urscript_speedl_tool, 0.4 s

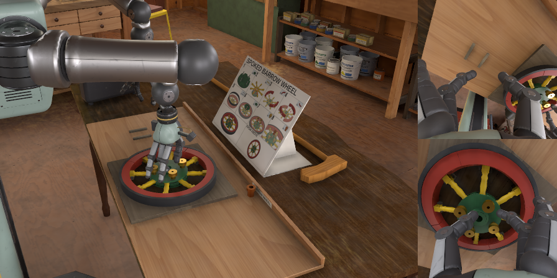R -116 724 1125, 3 100 0, -51 1 -86, 33, tips 0 -26 144, 23 85 141, 0 24 146, -23 85 141. L -226 662 1455, 0 100 -1, 81 -1 -59, 40, tips 0 29 145, 23 -103 129, 0 -28 146, -23 -103 129. Base. Camera 1587, 0 49 87, 100 0 0

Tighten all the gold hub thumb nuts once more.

speedl(in_tool([-0.129, -0.099, 0.005, 0.00, 0.00, 0.83]), a=5) # right
rq_move(178) # right
set_thumb([0.000, 0.000, 0.000]) # right
set_index([0.000, 0.022, -0.016]) # right
set_middle([0.000, 0.000, 0.000]) # right
set_ring([0.000, 0.024, -0.018]) # right
speedl(in_tool([0.001, -0.001, 0.000, 0.00, 0.00, 0.00]), a=5) # left
rq_move(174) # left
set_thumb([0.000, 0.000, 0.000]) # left
set_index([0.000, 0.000, 0.000]) # left
set_middle([0.000, 0.000, 0.000]) # left
set_ring([0.000, 0.000, 0.000]) # left
set_base([0.000, 0.000, 0.000])
